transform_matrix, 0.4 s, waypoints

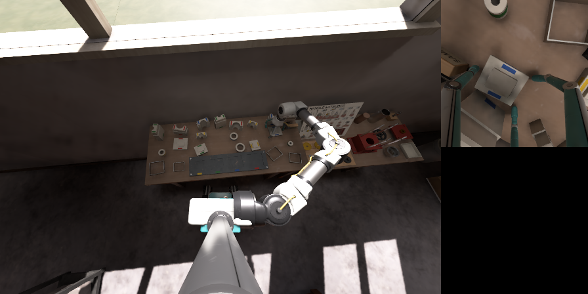R 582 -399 17, -1 0 -100, -18 98 0, 121, tips 0 -97 200, 45 26 199, -45 26 199. Base. Camera 46 -10 1060, 36 1 -93, 1 -100 -1
matrix: -0.983 -0.184 -0.007 0.582 -0.184 0.983 -0.002 -0.399 0.007 -0.001 -1.000 0.017; gripper: 0.121; thumb: 0.000 -0.097 0.200; index: 0.045 0.026 0.199; middle: -0.045 0.026 0.199
base: 0.000 0.000 0.000

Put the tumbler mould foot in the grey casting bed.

gripper: 0.094; thumb: 0.000 -0.092 0.198; index: 0.028 0.016 0.199; middle: -0.028 0.016 0.199
